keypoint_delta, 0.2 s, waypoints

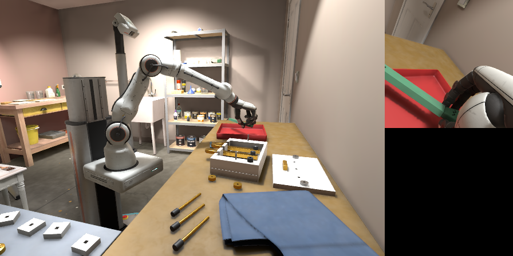R 324 309 1301, 17 97 14, 89 -22 40, 22, tips 23 53 174, 33 89 177, 5 102 181, -14 54 146, -26 45 94. Base. Camera 385, 0 24 97, 100 2 0

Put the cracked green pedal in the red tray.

R497532496515497505490502493t503531486i497484494m500489497r499503504l500500500 B500500500
